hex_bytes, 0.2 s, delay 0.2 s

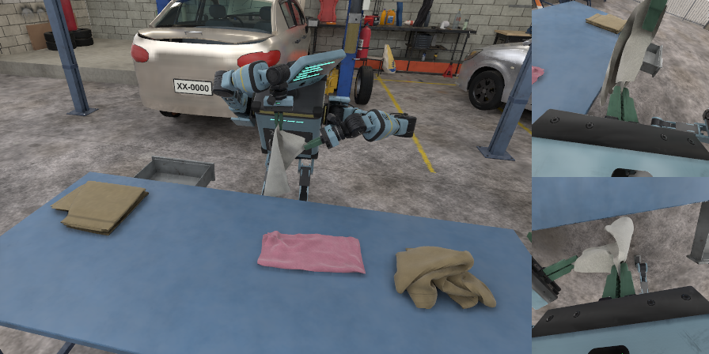R 63 490 1221, 5 100 -1, -99 6 12, 3. L 180 562 1197, -89 46 -2, -2 0 100, 2. Base. Camera 1588, 1 51 86, 100 -2 0

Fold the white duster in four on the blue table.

7EE81D8268637FE6EAF3A8517FC7A77C971580AFFF800800800
